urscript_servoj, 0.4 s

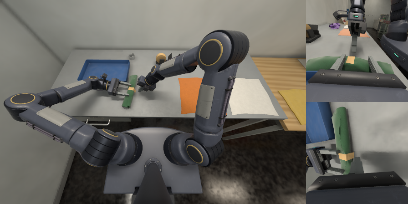R joints -28 45 -3 105 33 25 1, 433 92 889, 5 56 -83, -8 -83 -56, 0. L joints 61 60 51 97 8 65 62, 425 168 904, -9 -97 -24, -100 9 0, 70. Torso joints 495. Base. Head 0 63. Camera 36 1 1488, 45 0 -89, 0 -100 0
servoj([-0.4845, 0.7874, -0.0603, 1.8239, 0.5797, 0.4433, 0.0181]) # right
rq_move(255) # right
servoj([1.0690, 1.0499, 0.8840, 1.6864, 0.1394, 1.1395, 1.0898]) # left
rq_move(92) # left
set_torso([0.495])
set_base([0.000, 0.000, 0.0000])
set_head([-0.0017, 1.1001])

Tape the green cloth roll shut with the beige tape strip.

servoj([-0.5490, 0.8334, -0.0928, 1.7888, 0.5636, 0.4352, 0.0738]) # right
servoj([1.0677, 1.0486, 0.8814, 1.6871, 0.1357, 1.1358, 1.0908]) # left
set_base([0.000, 0.000, 0.0002])
